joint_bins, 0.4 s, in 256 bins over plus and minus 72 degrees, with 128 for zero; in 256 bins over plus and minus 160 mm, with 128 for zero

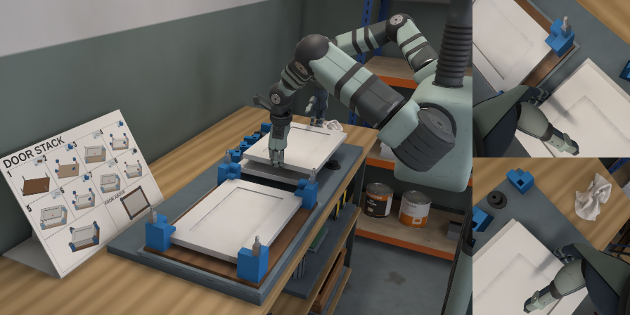R joints 136 47 15 84 47 -41 40, 494 -390 146, 10 73 -67, -7 -67 -74, 81, tips 12 -10 103, 18 92 103, 3 95 104, -10 94 101. L joints 122 -5 50 85 37 -33 105, 494 -88 142, 8 -73 -68, 8 -67 74, 81, tips 13 10 103, 18 -91 104, 4 -94 104, -10 -93 101. Torso joints 704. Base. Camera 19 1209 716, 39 -83 -41, -90 -44 3

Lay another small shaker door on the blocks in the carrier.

128 128 128 128 128 128 128 235 128 128 128 128 126 128 129 124 128 128 125 128 128 128 128 128 128 128 128 231 128 128 128 128 129 128 127 131 128 128 129 128 128 128 128 128
